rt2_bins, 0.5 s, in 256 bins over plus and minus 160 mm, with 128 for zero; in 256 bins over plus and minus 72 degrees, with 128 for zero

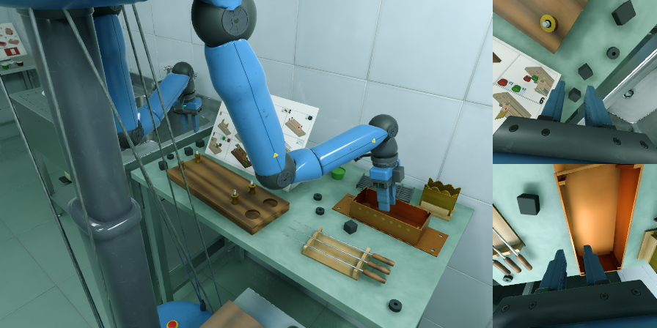R 474 -453 98, 0 -25 -97, 100 0 0, 30. L 402 300 130, 10 4 -99, -38 92 0, 33. Base. Camera -388 -679 704, 65 57 -51, 66 -75 0

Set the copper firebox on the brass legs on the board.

0 127 126 110 128 128 128 174 128 128 128 128 128 128 165 128 128 128
